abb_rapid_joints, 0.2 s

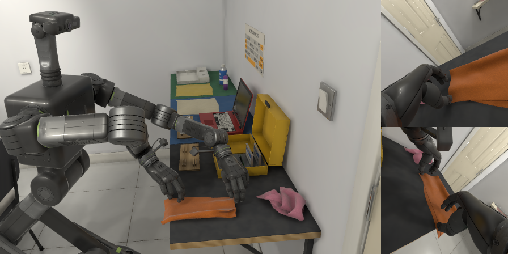R joints 103 3 -127 114 -127 98 -29, 430 -61 23, 24 -14 -96, 81 -51 28, 37, tips 14 21 125, 23 73 126, 6 73 126, -10 40 66, -21 39 59. L joints 65 13 -63 61 77 -40 -27, 636 -42 24, 17 -26 -95, -52 80 -31, 36, tips 15 -21 124, 24 -73 125, 6 -72 125, -10 -40 66, -21 -39 59. Torso joints 253. Base. Camera 678 -969 713, -18 89 -41, 98 17 -5
T_ROB_R: MoveAbsJ [102.8,2.9,-127.4,114.2,-126.9,98.5,-28.5], vmax, fine, tool0;
T_ROB_R: g_MoveTo 36.9;
T_ROB_R: Set_thumb [14.1,20.8,124.7];
T_ROB_R: Set_index [23.3,72.6,125.9];
T_ROB_R: Set_middle [6.2,72.8,125.7];
T_ROB_R: Set_ring [-9.9,40.0,66.0];
T_ROB_R: Set_little [-21.3,39.4,59.5];
T_ROB_L: MoveAbsJ [65.1,13.4,-63.0,60.8,77.5,-39.7,-26.7], vmax, fine, tool0;
T_ROB_L: g_MoveTo 36.4;
T_ROB_L: Set_thumb [14.6,-21.0,124.5];
T_ROB_L: Set_index [24.1,-72.5,125.5];
T_ROB_L: Set_middle [6.3,-72.3,125.3];
T_ROB_L: Set_ring [-9.8,-40.2,65.9];
T_ROB_L: Set_little [-21.2,-39.1,59.4];
Set_torso [253.0];
Set_base [0.0,0.0,0.0];

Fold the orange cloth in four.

T_ROB_R: MoveAbsJ [102.5,2.7,-127.7,114.1,-127.0,98.5,-28.4], vmax, fine, tool0;
T_ROB_R: g_MoveTo 45.0;
T_ROB_R: Set_thumb [14.1,12.6,124.3];
T_ROB_R: Set_index [23.3,72.7,125.9];
T_ROB_R: Set_middle [6.1,72.8,125.7];
T_ROB_R: Set_ring [-9.9,40.0,66.3];
T_ROB_R: Set_little [-21.1,39.5,59.5];
T_ROB_L: MoveAbsJ [65.1,13.3,-63.0,60.8,77.4,-39.6,-26.8], vmax, fine, tool0;
T_ROB_L: g_MoveTo 38.1;
T_ROB_L: Set_thumb [12.5,-19.1,124.5];
T_ROB_L: Set_index [24.1,-72.0,125.6];
T_ROB_L: Set_middle [6.2,-71.7,125.5];
T_ROB_L: Set_ring [-9.8,-40.2,66.2];
T_ROB_L: Set_little [-20.5,-38.7,58.7];
